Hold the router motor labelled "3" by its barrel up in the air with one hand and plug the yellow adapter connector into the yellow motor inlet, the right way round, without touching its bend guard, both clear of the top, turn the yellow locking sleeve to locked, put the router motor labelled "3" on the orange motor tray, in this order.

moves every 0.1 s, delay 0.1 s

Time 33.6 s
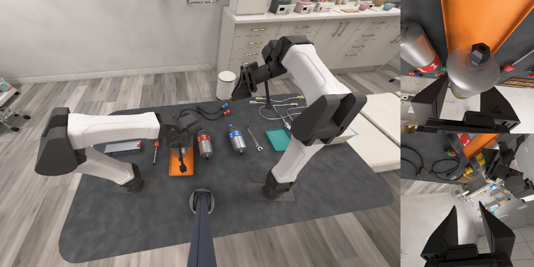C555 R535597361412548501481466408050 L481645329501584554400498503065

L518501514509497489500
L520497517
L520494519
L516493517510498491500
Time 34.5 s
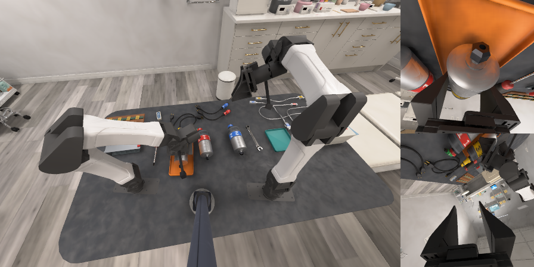C555 R535597361412548501481466408050 L480657326502587550400500503065

hold
L498505501500500501500
L498505501500500501510
L498505500
L497504499
L499491500500500500500
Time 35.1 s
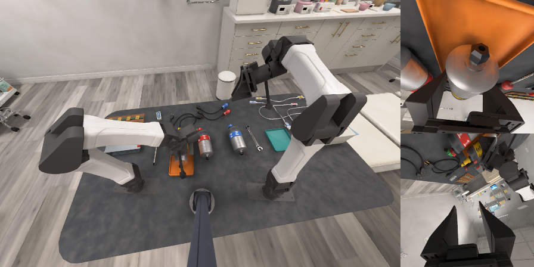C555 R535597361412548501481466408050 L479657326501587550400500503075

L500476501
L501457500501500499500
L502444498
L502440491
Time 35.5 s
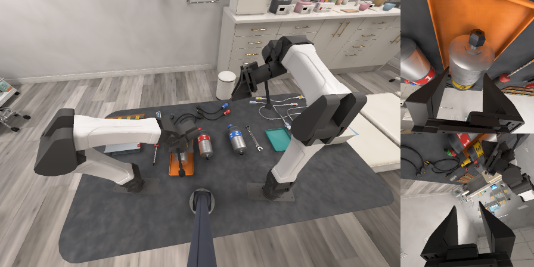C555 R535597361412548501481466408050 L479649326501587550400500503075

L501443484501500500500
L499453480
L498465483
L498479489
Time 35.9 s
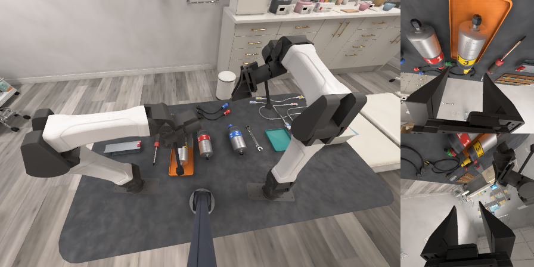C555 R535597361412548501481466408050 L480631321502586550400500503075

L499488495
L500494498
hold
hold
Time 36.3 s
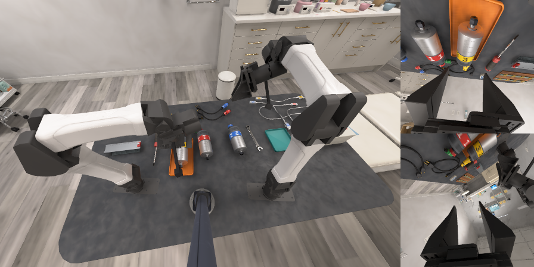C555 R535597361412548501481466408050 L480628318501587550400499503075

hold
hold
hold
hold
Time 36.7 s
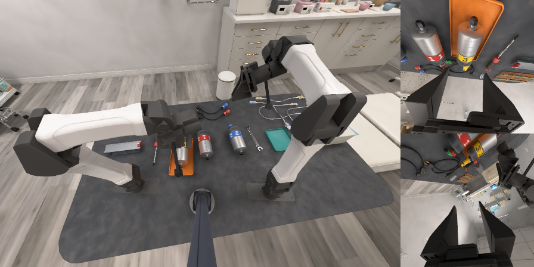C555 R535597361412548501481466408050 L480628318501587550400499503075

hold
hold
hold
hold
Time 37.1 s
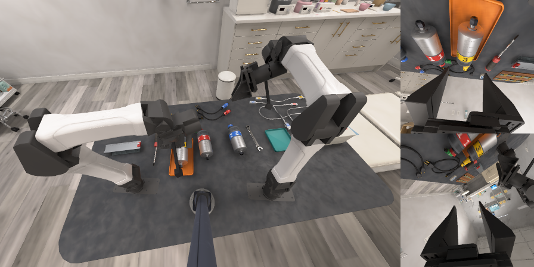C555 R535597361412548501481466408050 L480628318501587550400499503075

done
